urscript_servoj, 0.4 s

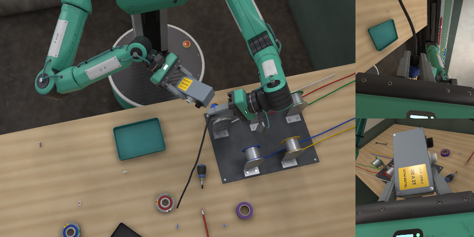R joints 68 32 -56 126 42 -66 -134, 575 7 314, 67 63 -39, 66 -74 -7, 60. L joints 75 13 -26 65 -83 100 29, 706 50 376, -13 -85 -50, -28 -45 85, 18. Torso joints 584. Base. Camera 1112 -187 1519, -34 10 -93, 25 97 2
servoj([1.1831, 0.5638, -0.9748, 2.2027, 0.7382, -1.1592, -2.3374]) # right
rq_move(116) # right
servoj([1.3007, 0.2208, -0.4558, 1.1275, -1.4502, 1.7377, 0.5066]) # left
rq_move(214) # left
set_torso([0.584])
set_base([0.000, 0.000, 0.0000])

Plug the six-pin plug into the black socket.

servoj([1.2235, 0.4832, -0.9754, 2.1803, 0.8082, -1.1145, -2.4142]) # right
rq_move(140) # right
servoj([1.2024, 0.2391, -0.4303, 1.2849, -1.4023, 1.7156, 0.5727]) # left
rq_move(255) # left
set_torso([0.585])
set_base([0.000, 0.000, -0.0001])
